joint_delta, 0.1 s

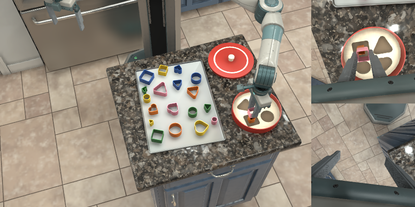R joints 103 50 -84 126 106 -98 77, 470 -229 235, 0 0 -100, 0 100 0, 128. L joints 80 70 -81 68 -93 89 -59, 582 680 78, 0 -1 -100, -83 -56 1, 32. Torso joints 769. Base. Camera 1483 633 1481, -49 -22 -84, -33 94 -6

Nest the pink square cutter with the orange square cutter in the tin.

L499493500484494494497494 B500500500
